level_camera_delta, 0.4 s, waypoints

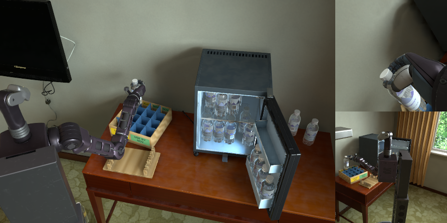R -221 1144 1555, -41 9 91, 91 -1 41, 24, tips 12 19 104, 19 57 105, 5 54 105, -9 36 47, -18 35 43. Base. Camera 1425, -2 66 75, 100 3 0

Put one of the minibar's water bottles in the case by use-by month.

R470516550500500500485t503517495i499490497m500493498r500500500l501499501
